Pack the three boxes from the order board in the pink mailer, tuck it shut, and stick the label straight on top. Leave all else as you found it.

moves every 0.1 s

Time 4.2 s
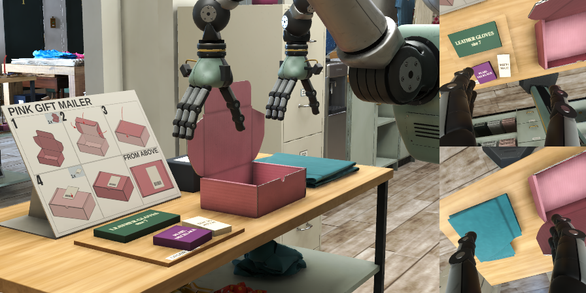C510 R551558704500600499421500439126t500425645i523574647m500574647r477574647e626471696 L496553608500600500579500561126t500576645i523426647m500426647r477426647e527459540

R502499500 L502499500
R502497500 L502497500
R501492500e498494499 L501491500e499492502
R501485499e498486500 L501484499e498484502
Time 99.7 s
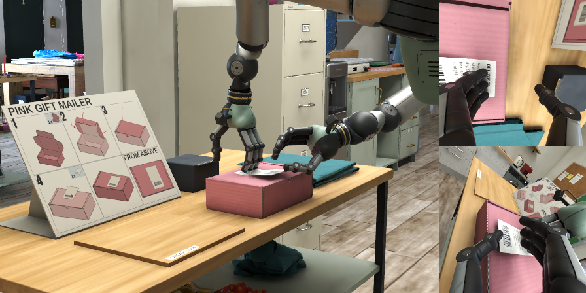C510 R540579654413525458454430555030t500473645i523520647m500521647r477520646e661530724 L508585672491599507419488557083t500549645i523449646m500449646r477449646e518475602

R516495523500495500500t500499500i500505500m500505500r500505500 Li500503501m500504501r500506501
R519494530500495500500t500495500i500507500m500507500r500508500 L498509499i500504501
R521492537500495500500t500494500i500507500m500507500e523470506 Lm500505501
R522491543500495500500t500499500i500501500m500501500r500501500 L498508499r500506501
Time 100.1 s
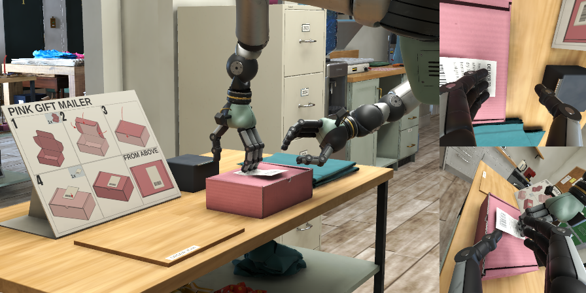C510 R549576668416526452449430551039t500471645i523528647m500528647r477528646e671519727 L508585672491599507419489557082t500549645i523450647m500450647r477450647e518475602

R521490545500496500500t500498500i500502500m500502500r500502500 L498508499i500504500m500505500r500506500
R521489545500496500500t500495500i500504500m500504500r500504500 Li500504500m500505500r500506500
R517489539500497500500t500495500i500505500 Lm500505500r500507500
R513492530500498500500 Li500504501m500505501
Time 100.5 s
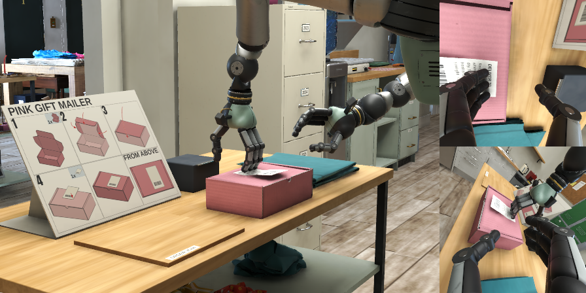C510 R558572687419526447447430548046t500467645i523531647m500531647r477531646e681508727 L508585672491599507419489557081t500549645i523451646m500451646r477451646e517475602

R507495516
Lm500506501
Li500505501r500502501
R499500499 Lr500501501
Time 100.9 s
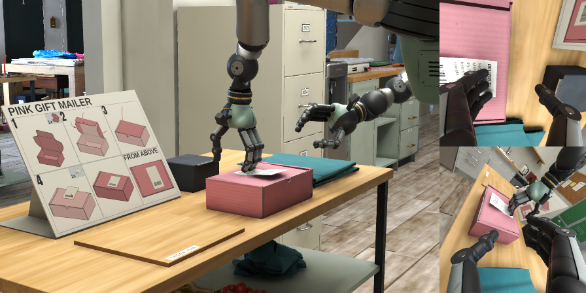C510 R560570692419525447446430547049t500466645i523533647m500532647r477532646e683506726 L508585672491599506419489557081t500549645i523451646m500450646r477456646e518475602

Li500506501m500507501r500500501
Lr500499501
R499501499 Lm500507501
R498501500 Lm500507501r500498501
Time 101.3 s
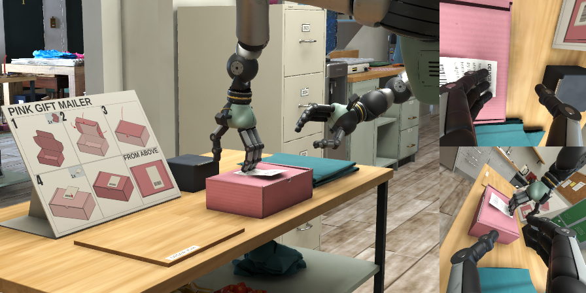C510 R560571692419525447447430547049t500466645i523533647m500532647r477532646e682507726 L508585672491599507419489557080t500549645i523451646m500451646r477455647e517475602

Li500507501r500497500
hold
Li500507501r500496500
Lm500507501
L499504498i500508501r500495500
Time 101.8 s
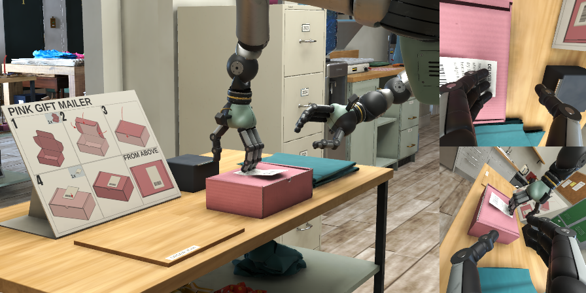C510 R560571692419525447447430548049t500466645i523533647m500532647r477532646e682507726 L508585672491599507419489557080t500549645i523451647m500452647r477455647e518475602

L500497497
L503495495r500495500
L509498492502500502500i500499500m500499500r500499500
L510502491i500495499m500496499r500501500
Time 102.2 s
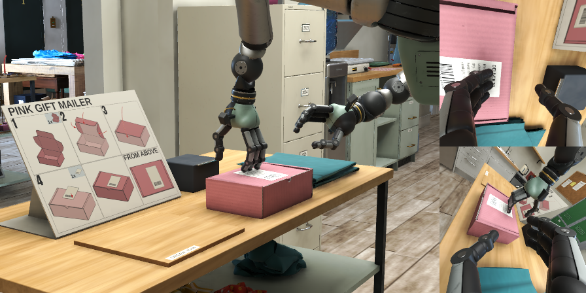C510 R559571692419525447446430548049t500466645i523533647m500532647r477532646e682507726 L510584670489599508419486557075t500549645i523457647m500457647r477450647e516473600

L505506495m500495499r500502500
L501507498
L500507499i500496500m500495500
L502503498i500495500m500495500
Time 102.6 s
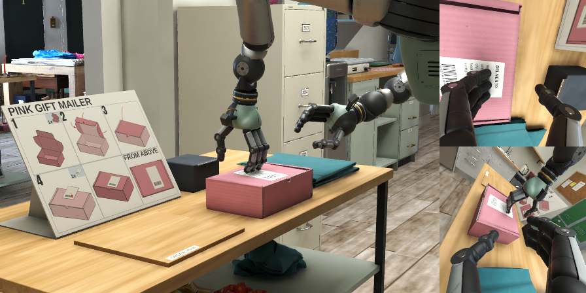C510 R560571692419525447447430548049t500466645i523533647m500532647r477532646e682507726 L511584669489599508419486557077t500549645i523455646m500455646r477452646e516474599

L505498495i500495500m500495500
L509496492i500495500m500495500
L512498490i500498500m500498500
L511503490i500501500m500501500
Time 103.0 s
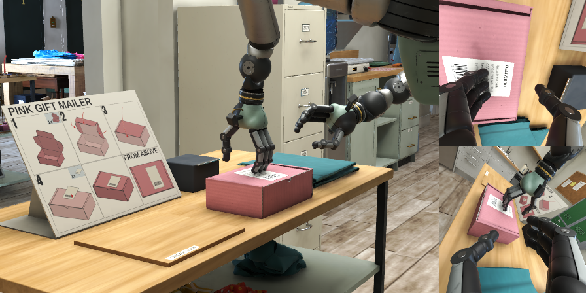C510 R560571692419525447446430548049t500466645i523533647m500532647r477532646e683507726 L515584667488599509419486557081t500549645i523450646m500450647r477452647e515472597

L505507494
L501507498
L500507499
L501504498r500498500
